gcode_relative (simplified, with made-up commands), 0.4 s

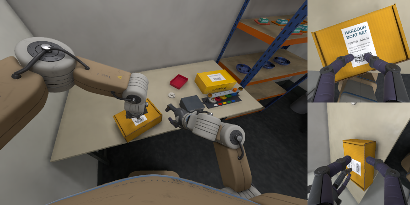R 391 -76 179, 62 35 -70, -62 -34 -71, 30, tips 0 -24 146, 0 23 147. L 418 93 130, 35 13 -93, 32 -95 -1, 20, tips 0 19 146, 0 -18 146. Base. Head 0 52. Camera 90 0 660, 62 0 -79, 0 -100 0

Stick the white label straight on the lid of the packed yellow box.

T1 G91 G1 X0.9 Y-0.6 Z-0.4 A0.0 B0.0 C0.0 S30.2
T2 G91 G1 X-1.4 Y-10.9 Z-21.8 A-0.4 B-0.1 C0.3 S23.7
